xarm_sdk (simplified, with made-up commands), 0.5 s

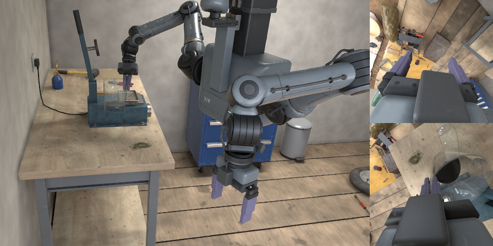R 183 -574 226, 33 46 -82, 78 -63 -4, 7. L 423 435 297, 0 0 -100, 0 -100 0, 94. Base. Camera 955 905 837, -56 -71 -43, -81 58 8
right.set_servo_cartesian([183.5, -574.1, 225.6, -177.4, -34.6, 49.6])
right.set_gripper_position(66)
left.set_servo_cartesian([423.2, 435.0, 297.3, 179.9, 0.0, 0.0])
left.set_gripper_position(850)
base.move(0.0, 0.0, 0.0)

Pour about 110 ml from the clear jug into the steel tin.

right.set_servo_cartesian([110.8, -601.3, 244.1, -172.4, -50.4, 43.8])
right.set_gripper_position(2)
left.set_servo_cartesian([423.4, 434.7, 297.3, 180.0, 0.0, 0.0])
base.move(-0.1, 0.0, 0.0)
